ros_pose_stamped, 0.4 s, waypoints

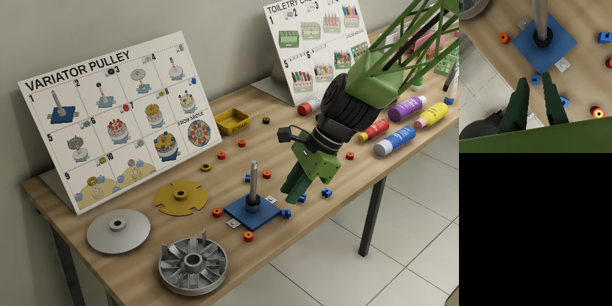R 854 -24 849, 29 36 -89, 78 -62 0, 22. Base. Camera 486 640 1495, 50 -64 -58, -79 -62 0
pose: {position: {x: 0.8542, y: -0.0240, z: 0.8489}, orientation: {x: -0.875, y: -0.422, z: -0.215, w: 0.104}}
gripper: {position: 0.0221}
base: {forward: 0.0000, left: 0.0000, turn_left: 0.000}

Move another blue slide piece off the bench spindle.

pose: {position: {x: 0.8574, y: -0.0153, z: 0.8364}, orientation: {x: -0.901, y: -0.347, z: -0.243, w: 0.093}}
base: {forward: 0.0003, left: 0.0000, turn_left: 0.000}
